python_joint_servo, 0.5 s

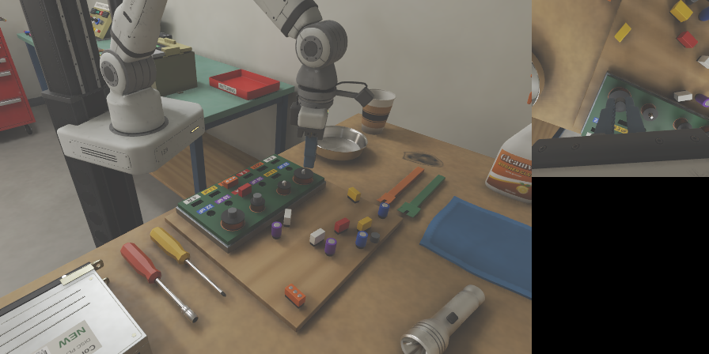R joints 12 30 95 0 54 -21, 605 -119 89, 1 0 -100, 15 -99 0, 15. Torso joints 500. Camera 743 -713 443, -30 77 -55, 92 38 2
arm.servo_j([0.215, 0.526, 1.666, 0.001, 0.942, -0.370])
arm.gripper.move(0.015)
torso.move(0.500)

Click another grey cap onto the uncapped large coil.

arm.servo_j([0.219, 0.511, 1.707, 0.000, 0.919, -0.373])
arm.gripper.move(0.000)
